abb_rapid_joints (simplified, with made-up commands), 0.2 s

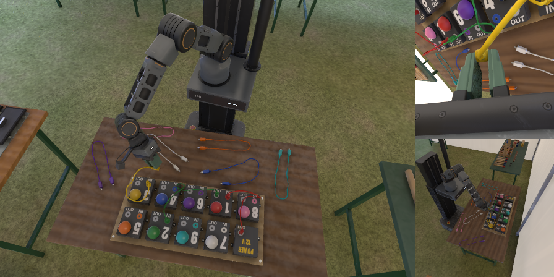R joints 20 45 84 37 56 -29, 596 -90 220, 19 46 -87, -17 -85 -49, 13. Torso joints 563. Base. Camera 952 184 1058, -52 -11 -84, -27 96 3
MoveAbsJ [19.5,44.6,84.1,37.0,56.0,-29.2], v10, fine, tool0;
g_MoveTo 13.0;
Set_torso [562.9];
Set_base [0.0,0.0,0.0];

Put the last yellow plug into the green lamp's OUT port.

MoveAbsJ [16.7,45.0,82.4,37.9,47.4,-37.9], v200, fine, tool0;
g_MoveTo 0.0;
